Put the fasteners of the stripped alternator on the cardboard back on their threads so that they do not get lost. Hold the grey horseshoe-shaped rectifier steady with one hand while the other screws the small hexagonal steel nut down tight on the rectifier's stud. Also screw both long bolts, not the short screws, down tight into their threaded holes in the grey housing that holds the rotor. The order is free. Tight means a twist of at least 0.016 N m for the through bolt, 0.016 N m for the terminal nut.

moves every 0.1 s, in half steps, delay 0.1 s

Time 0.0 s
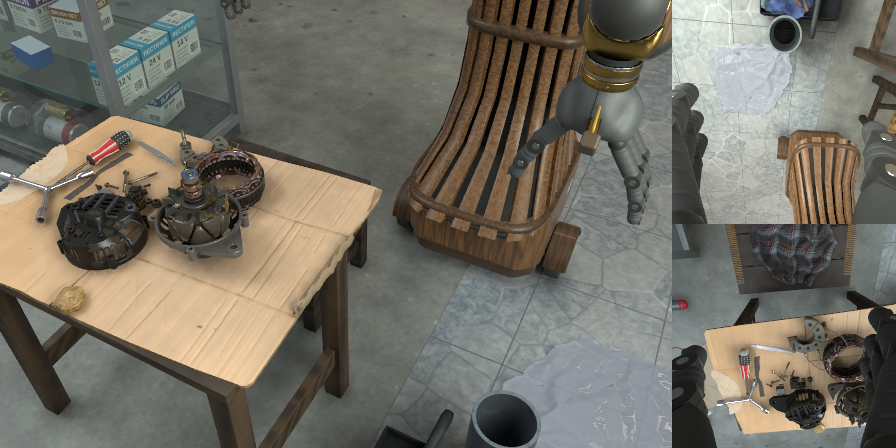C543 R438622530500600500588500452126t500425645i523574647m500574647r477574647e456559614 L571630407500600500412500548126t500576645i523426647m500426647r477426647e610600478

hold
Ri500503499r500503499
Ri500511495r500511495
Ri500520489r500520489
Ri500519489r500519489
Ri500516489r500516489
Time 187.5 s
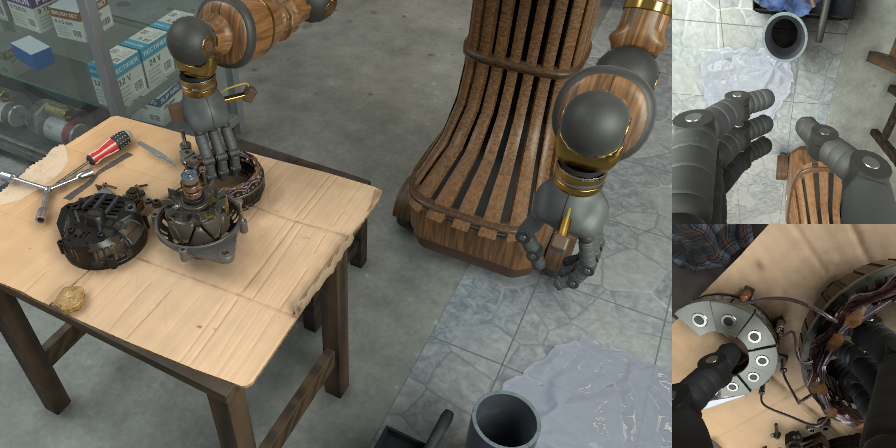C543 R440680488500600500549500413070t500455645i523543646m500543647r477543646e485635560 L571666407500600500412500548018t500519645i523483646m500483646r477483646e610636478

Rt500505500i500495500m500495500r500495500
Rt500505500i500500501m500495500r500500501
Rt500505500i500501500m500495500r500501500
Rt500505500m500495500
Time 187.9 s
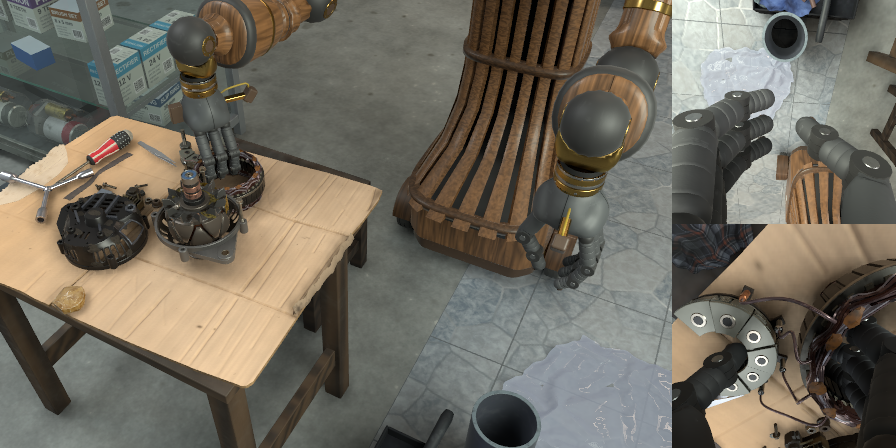C543 R440680488500600500549500413059t500460645i523540647m500537647r477540647e485635560 L571667407500600500412500548018t500519645i523483646m500483646r477483646e610636478

Rt500499500m500495500
Rm500495500
Rt500505500i500497500m500498500r500497500
Rt500514498i500493500m500494499r500493500
Rt500521495i500489499m500490498r500489499
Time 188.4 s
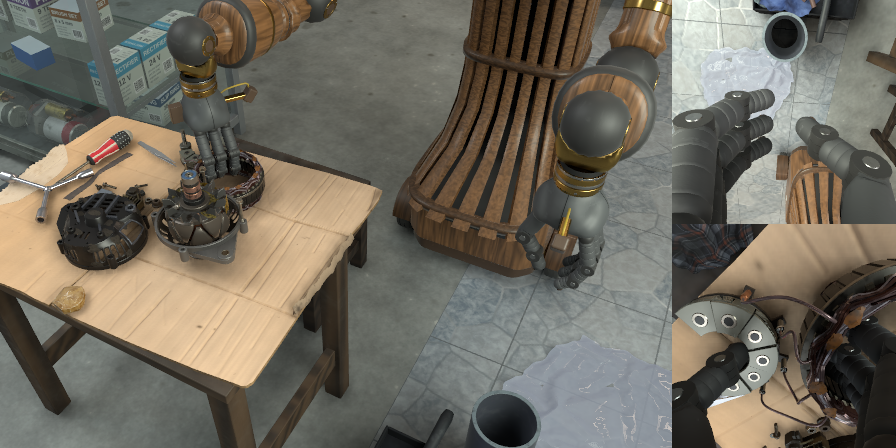C543 R440680488500600500549500413052t500463645i523540647m500533647r477540647e485635560 L571666407500600500412500548018t500519645i523483646m500483646r477483646e610636478

Rt500521494i500488498m500488497r500488498
Rt500519495i500485498m500485497r500485498
Rt500516496i500486498m500485497r500486498
hold
Rt500517495m500487497
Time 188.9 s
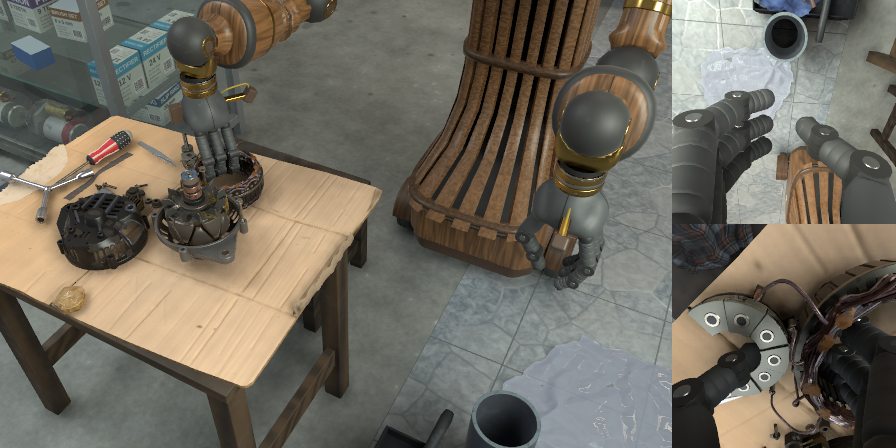C543 R440680488500600500549500413036t500473643i523534646m500527646r477534646e485636560 L571667407500600500412500548018t500519645i523483646m500483646r477483646e610636478

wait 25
Rt500517495m500488497
hold
hold
hold
Ri500488497
hold
hold
hold
hold
hold
hold
hold
hold
Rr500488497
hold
hold
hold
hold
hold
hold
hold
hold
hold
hold
hold
hold
hold
hold
hold
hold
hold
hold
hold
hold
hold
R510498499500504500500
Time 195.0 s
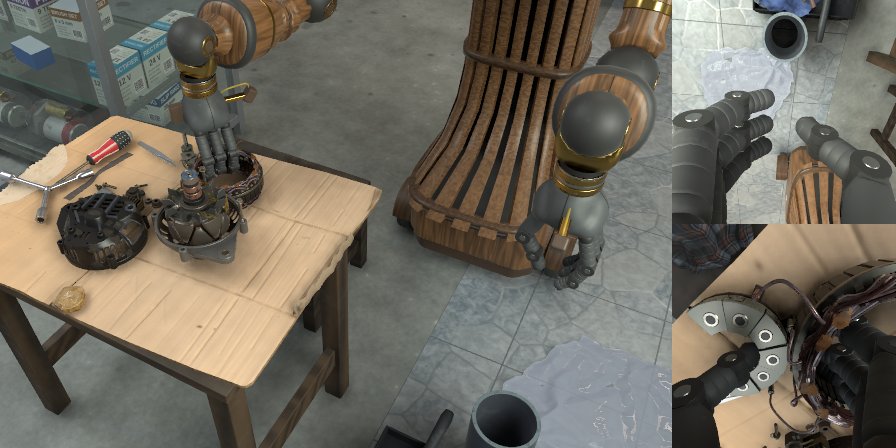C543 R440680488500600500549500413036t500472644i523533646m500526646r477533646e485635560 L571667407500600500412500548018t500519645i523483646m500483646r477483646e610636478

R520498498500506500500
R529500495500506500500t500518495
R536500492498508499500r500490498
R539500491499510497500m500490498
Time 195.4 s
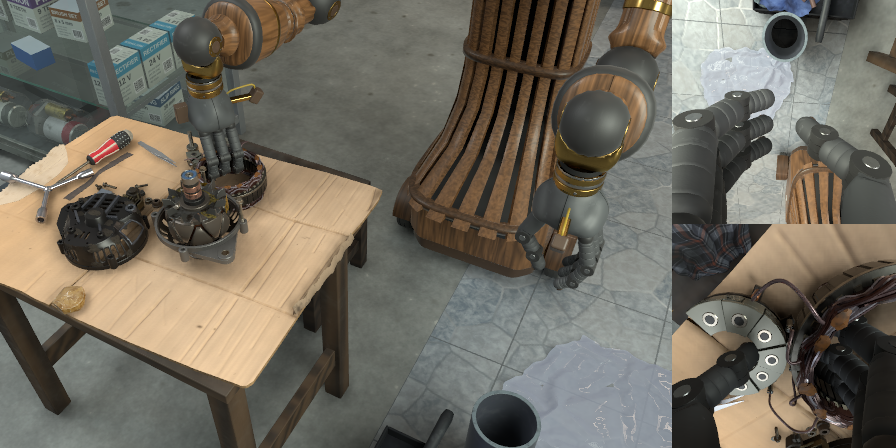C543 R443680488499600501545501411036t500471644i523532646m500525646r477531646e487637559 L571666407500600500412500548018t500519645i523483646m500483646r477483646e610636478

R540500492501510498500
R540500489498510499500
R539500486498510499500
R539500486498512499500
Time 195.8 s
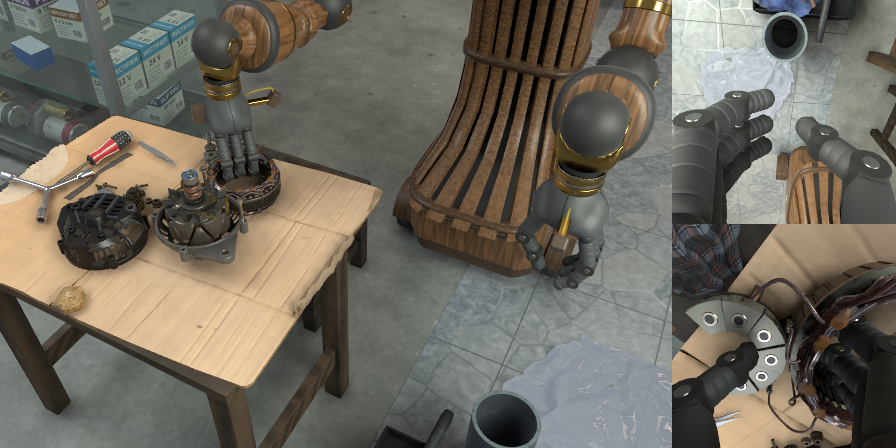C543 R450680486499600500538501408036t500471644i523532646m500525646r477531646e493639558 L571666407500600500412500548018t500519645i523483646m500483646r477483646e610636478

R537500485498514499500
R538500484499514497500
R537500483500516500500
R536500480498516499500
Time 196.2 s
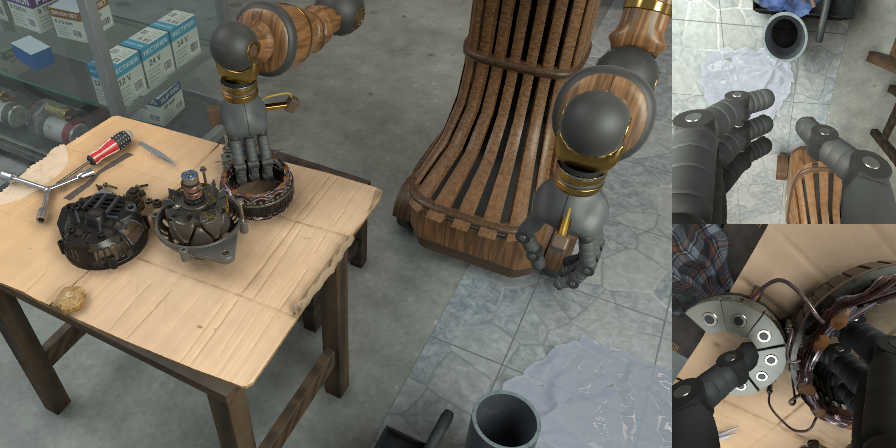C543 R458680483500600501528501404036t500471644i523532646m500525646r477531646e499641556 L571666407500600500412500548018t500519645i523483646m500483646r477483646e610636478

R536500480498516499500i500490498
R534500479498518499500
R534500479498520499500
R534500479500522500500
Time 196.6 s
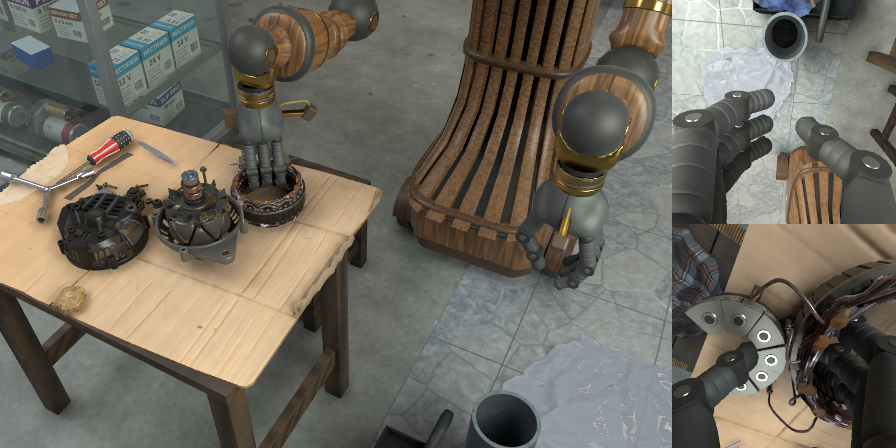C543 R465680479500600500515500401036t500471644i523532646m500525646r477531646e506642552 L571666407500600500412500548018t500519645i523483646m500483646r477483646e610636478

R533500478500522500500m500490497
R532500475498524499500
R532500475498526499500
R530500474498526499500
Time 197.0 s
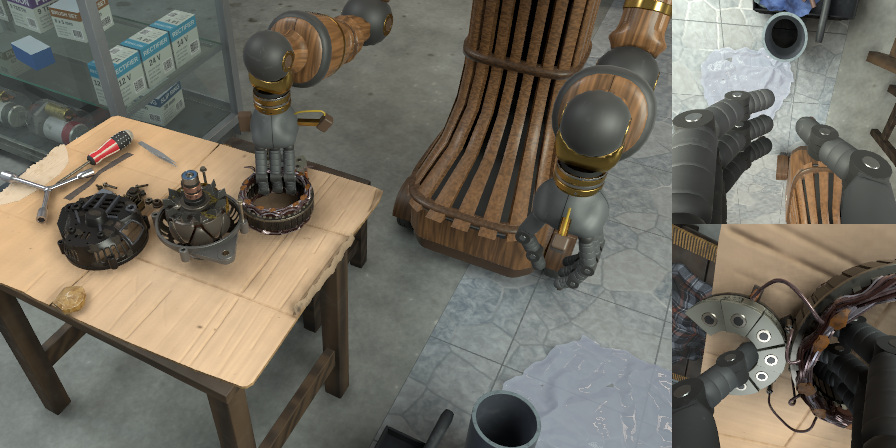C543 R472680475500600501498501400036t500471644i523532646m500525646r477531646e512642547 L571666407500600500412500548018t500519645i523483646m500483646r477483646e610636478

R530500474498524499500
R528500473498526499500
R527500472500530500500
R527500472498530499500
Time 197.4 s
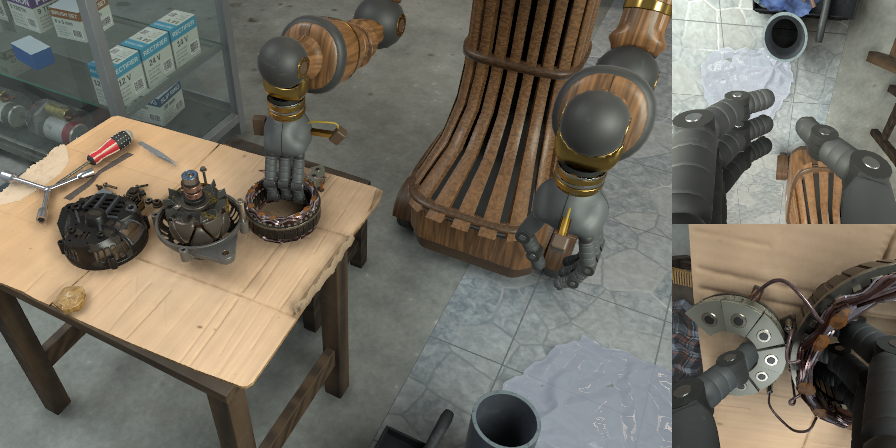C543 R478680470500600501478500402036t500471644i523531646m500525646r477531646e517641542 L571666407500600500412500548018t500519645i523483646m500483646r477483646e610636478

R525500471497530498500
R524500468498532496500
R522500469498532496500
R517500473498526496500
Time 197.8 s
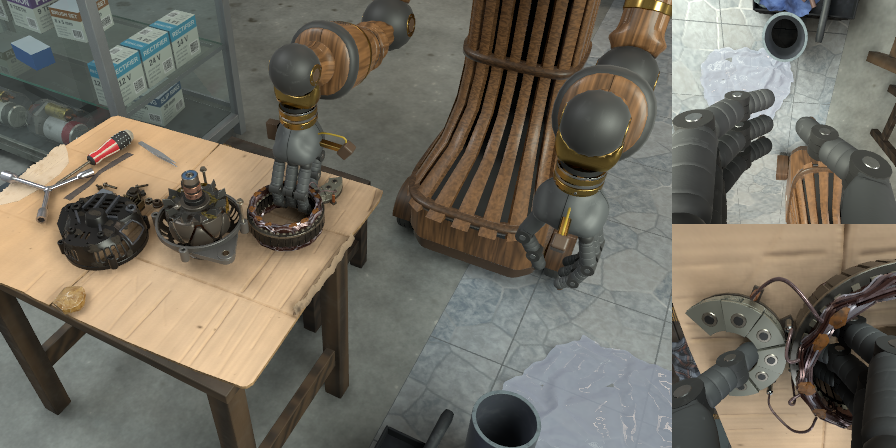C543 R483680463501600500456501410036t500471644i523531646m500525646r477531646e521640537 L571666407500600500412500548018t500519645i523483646m500483646r477483646e610636478

R514500478498518496500
R508500486497510498500t500520494
hold
hold
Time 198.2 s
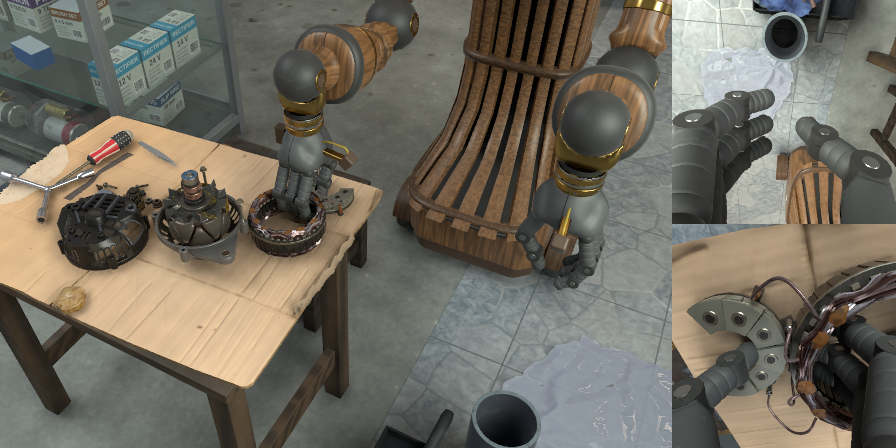C543 R485680459503600499443501418036t500471645i523531646m500525646r477531646e522638535 L571666407500600500412500548018t500519645i523483646m500483646r477483646e610636478

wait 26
Rr500492498
Rt500513497i500494499m500493498r500495499
Rt500503500i500499500m500498500r500499500
Rt500499500i500501500m500501500r500501500
Rt500498500i500502500m500502500r500502500
Rt500497500i500503500m500504500r500503500
Rt500495500i500505500m500507500r500505500
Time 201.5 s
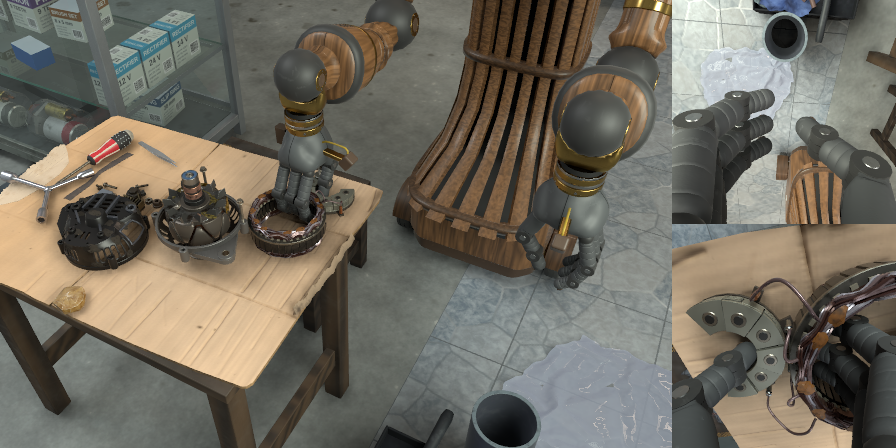C543 R486680459503600498443500418041t500468645i523534646m500526647r477533646e522638535 L571666407500600500412500548018t500519645i523483646m500483646r477483646e610636478

Rt500489500i500511500m500513500r500508501
Rt500491500i500507501r500505501
Rt500494500i500502500
Rt500498500i500498500r500501500
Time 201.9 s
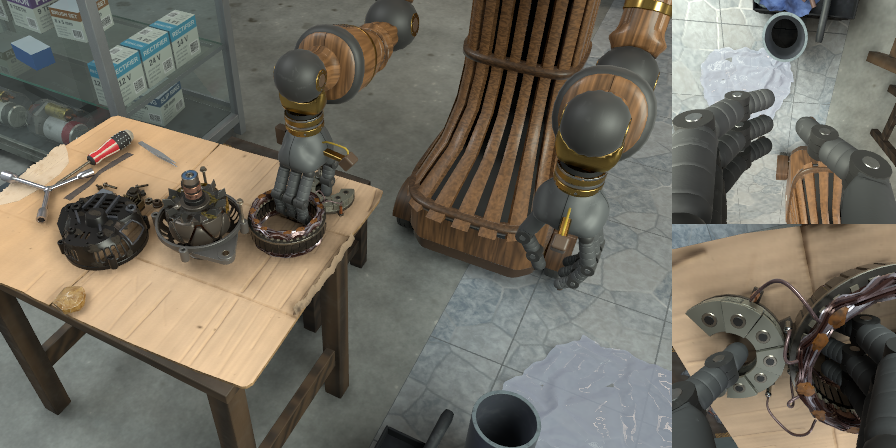C543 R486680459503600498443500418061t500460645i523542647m500538647r477539647e522638535 L571666407500600500412500548018t500519645i523483646m500483646r477483646e610636478

hold
hold
R500488500
R500478500
R500468500
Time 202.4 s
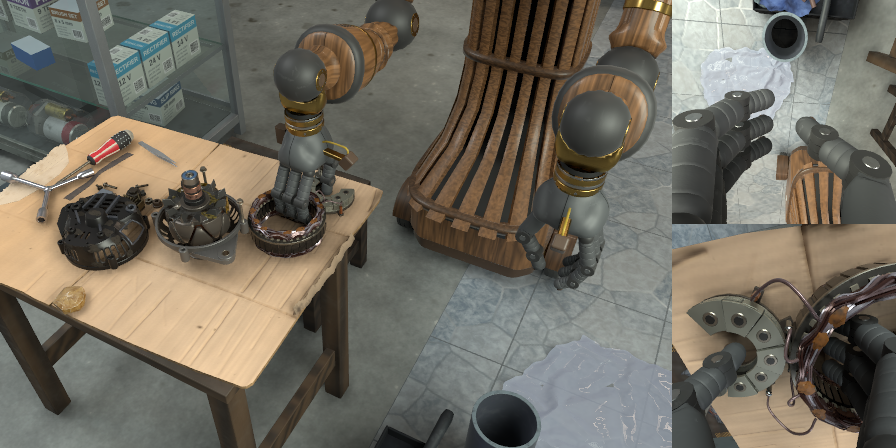C543 R486679459503600498443500418063t500459645i523540646m500540647r477540647e522638535 L571666407500600500412500548018t500519645i523483646m500483646r477483646e610636478

R499460502
R499452502496502500500
R497448505491510499500
R483458516491534499500
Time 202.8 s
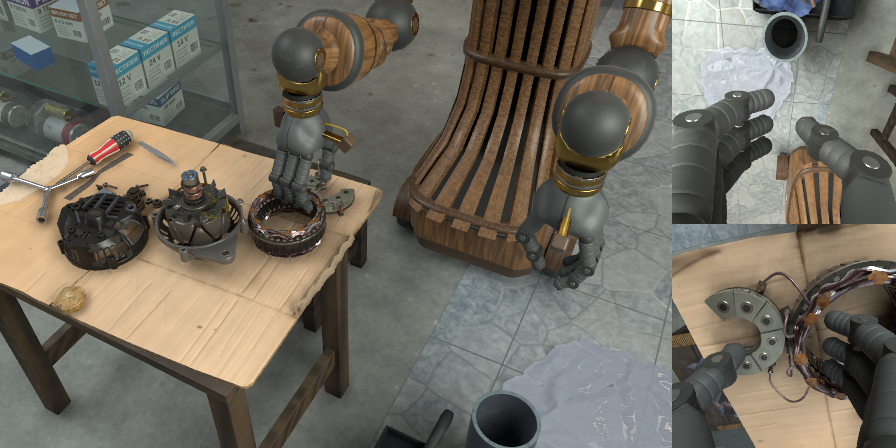C543 R486670459503600496442499418063t500459645i523540646m500540647r477540647e522638533 L571667407500600500412500548018t500519645i523483646m500483646r477483646e610636478

R470470526493558500500
R463478529493568500500
R463482529491572499500
R462484531493574500500
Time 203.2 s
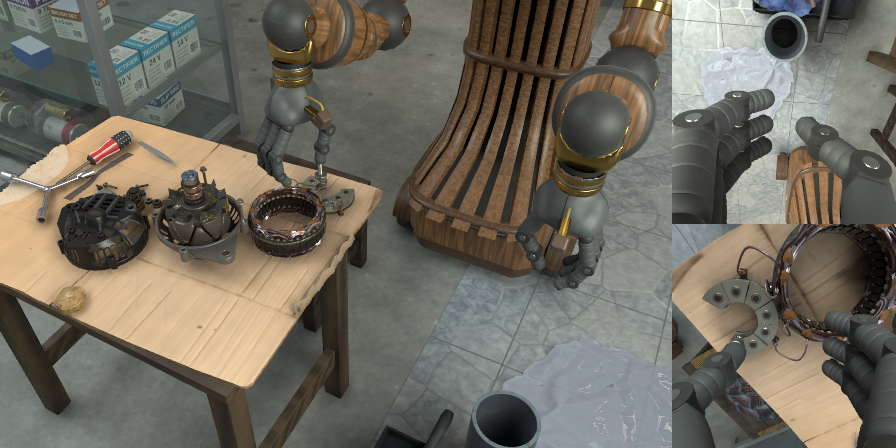C543 R480663463500599489416494446063t500459645i523540646m500540647r477540647e518640538 L571666407500600500412500548018t500519645i523483646m500483646r477483646e610636478

R463484529494572499500
R470486526494560499500
R476490520496546500500
R486494510497526501500
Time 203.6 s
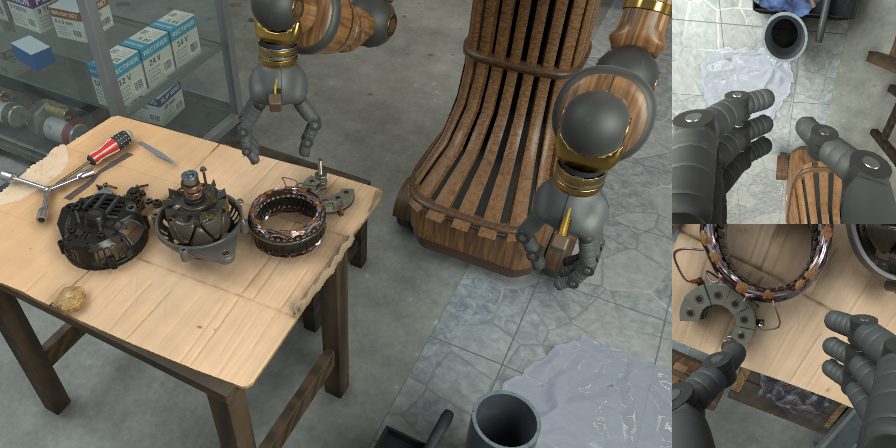C543 R472660470494599485400493496063t500459645i523540646m500540647r477540647e512642545 L571666407500600500412500548018t500519645i523483646m500483646r477483646e610636478

R496498502500508500500
hold
hold
Rt500498501i500503501m500502501r500503501
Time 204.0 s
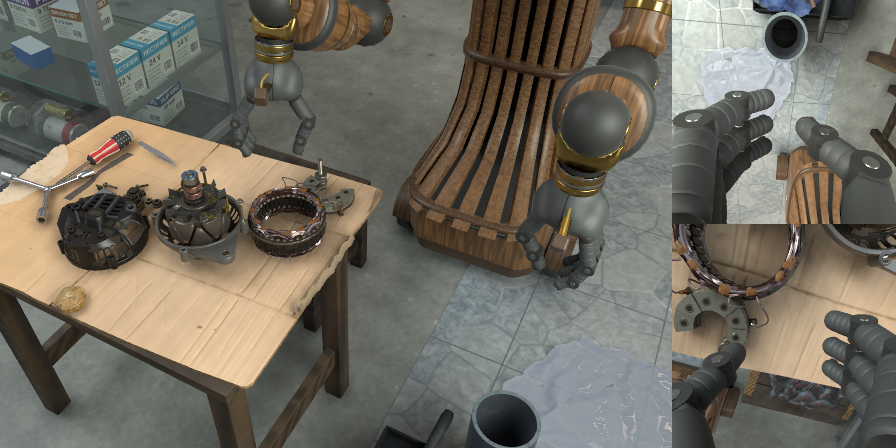C543 R470659471492599485401493507063t500459645i523540646m500540647r477540647e511642546 L571666407500600500412500548018t500519645i523483646m500483646r477483646e610636478

Rt500489502i500514501m500510502r500514501
Rt500479503i500540496m500522502r500540496
Rt500471500i500550488m500528500r500550488
Rt500478499i500540485m500523498r500540485
Rt500488498
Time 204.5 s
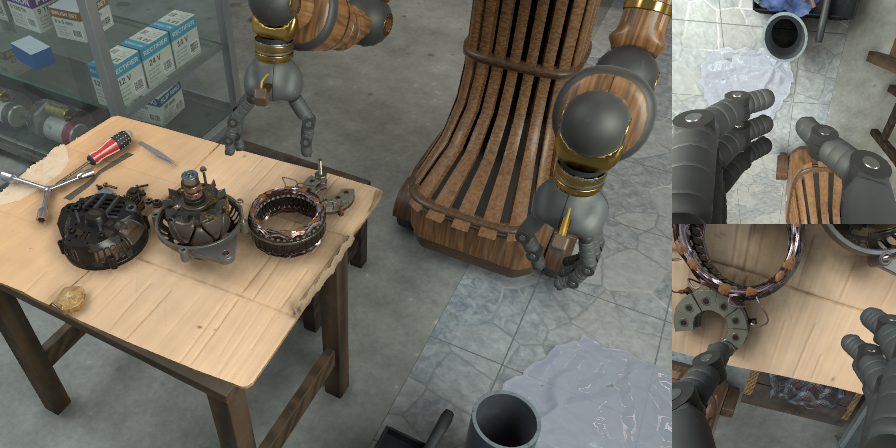C543 R470659471492599485401493507103t500440648i523577644m500561649r477577645e511642546 L571666407500600500412500548018t500519645i523483646m500483646r477483646e610636478

Rt500492497i500511492r500511492
Rt500495498i500507494m500502499r500507495
Ri500505496r500505496
R492498505499506502500t500507500m500492500r500503498
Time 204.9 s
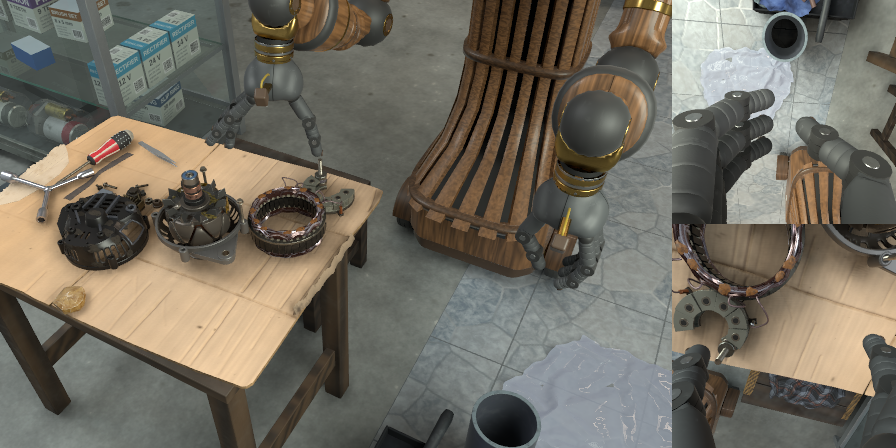C543 R470659471492599485401493507126t500427645i523600631m500573647r477600631e511642546 L571666407500600500412500548018t500519645i523483646m500483646r477483646e610636478

R478496510498516503500t500512500m500488500
R463492515497526505500t500511500m500489500
R451490522495534504500t500509499m500490499
R445490525494540506500t500507499m500489499
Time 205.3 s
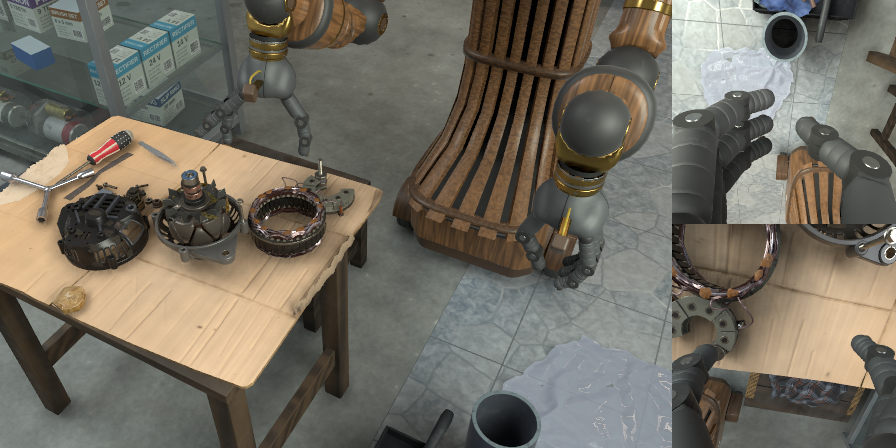C543 R465658473488598485402491519109t500436646i523603629m500562647r477603629e508642548 L571666407500600500412500548018t500519645i523483646m500483646r477483646e610636478

R442490525496542507500t500506500m500489500
R440490524496540507500t500506500m500488499
R440490522495540504500t500507500m500488495
R439492519493542503500t500508500m500493497
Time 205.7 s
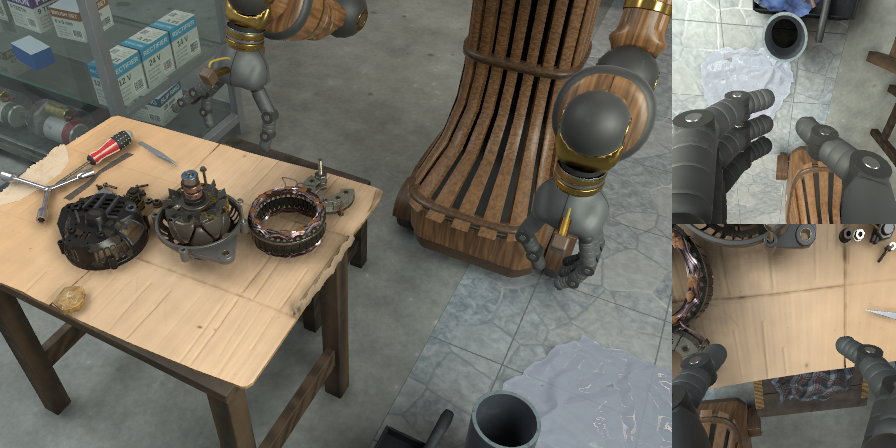C543 R452656478479597486413488548088t500443645i523603629m500549646r477603629e498640554 L571666407500600500412500548018t500519645i523483646m500483646r477483646e610636478

R437496515494544501500t500509500m500495495
R437500511496544500500t500509498
R437500503498544496500t500509494
R436504498499546494500t500499500m500497499
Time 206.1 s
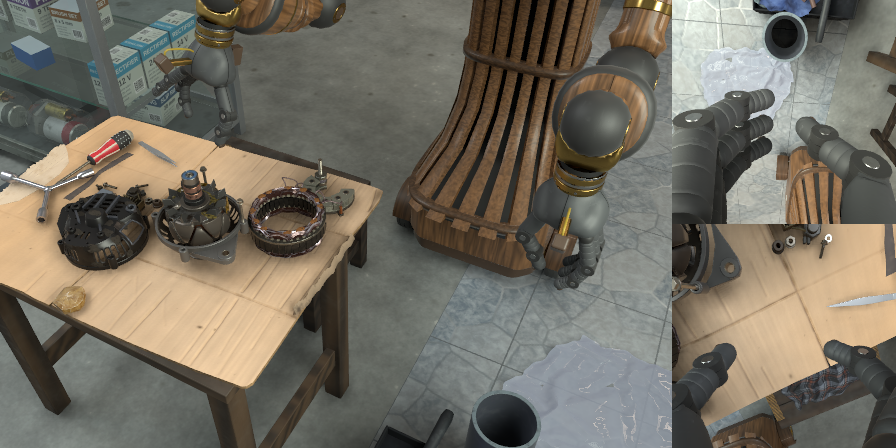C543 R438655482474596490434490575069t500452645i523603629m500539641r477603629e488636556 L571666407500600500412500548018t500519645i523483646m500483646r477483646e610636478

R436508493500548493500t500507501i500496503m500488497r500497503
R436512489500548488500t500504496i500501500m500501500r500499500
R438516486499548486500t500509497i500499501m500495499r500499501
R449520487501542487500t500511497i500496504m500490498r500497503
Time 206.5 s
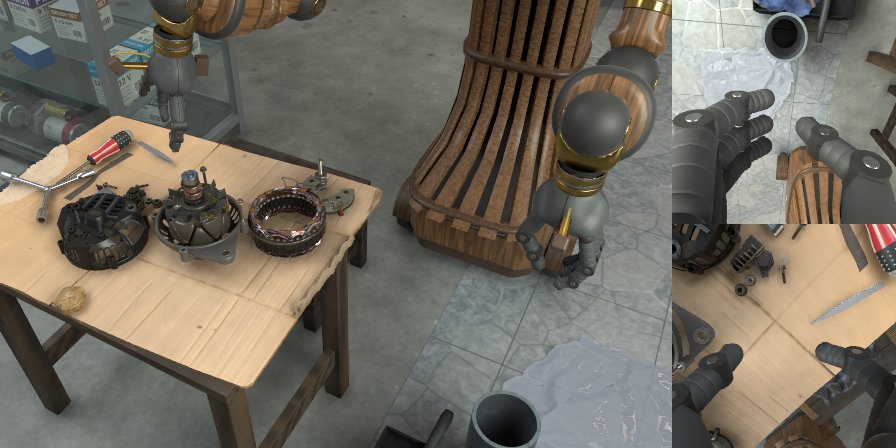C543 R424657480479598499465494594056t500458643i523600631m500532639r477602630e479629549 L571666407500600500412500548018t500519645i523483646m500483646r477483646e610636478

R463520491503532488500t500499497i500501499m500505501r500503497
R478522494504522490500r500503497
R488524493502514492500
R493528493501512494500i500504496
